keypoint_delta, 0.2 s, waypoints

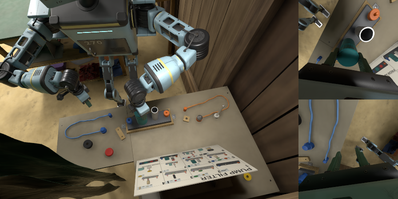R -392 803 437, 0 100 -1, -70 1 71, 44. L -84 756 343, 0 100 0, 57 0 -82, 57. Base. Camera 889, -5 87 48, 100 6 0

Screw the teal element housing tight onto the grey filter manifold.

R499500500501500500501500500 L496501501465500495542500503 B500500500
